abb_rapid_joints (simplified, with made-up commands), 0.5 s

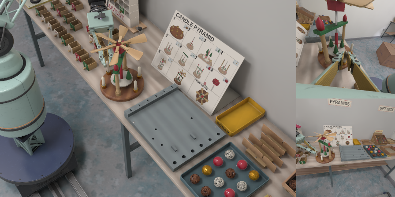R joints 19 41 137 -64 61 -2, 315 -383 64, -61 -62 -49, -71 70 0, 12. Torso joints 19. Base. Camera -647 -1267 1281, 54 37 -75, 56 -83 -1
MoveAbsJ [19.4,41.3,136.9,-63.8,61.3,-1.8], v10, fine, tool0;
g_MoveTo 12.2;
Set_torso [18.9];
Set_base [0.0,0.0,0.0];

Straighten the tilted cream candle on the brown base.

MoveAbsJ [19.4,42.6,136.7,-64.3,61.0,-0.7], v20, fine, tool0;
g_MoveTo 0.0;
Set_base [0.1,0.1,0.0];
